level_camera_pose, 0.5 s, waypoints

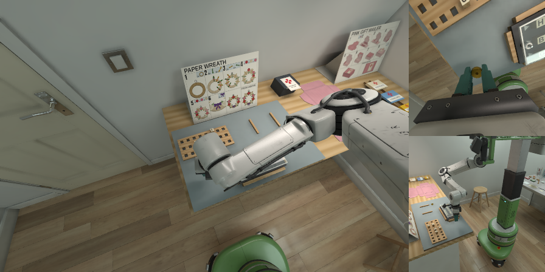R 16 546 139, 0 100 1, 100 0 7, 24. Base. Head -20 61. Camera 670, 0 87 49, 100 0 0
R504636285500600501600500507024 B500500500 E500500

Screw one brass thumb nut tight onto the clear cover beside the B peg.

R530636291500600500573500569010 E501500
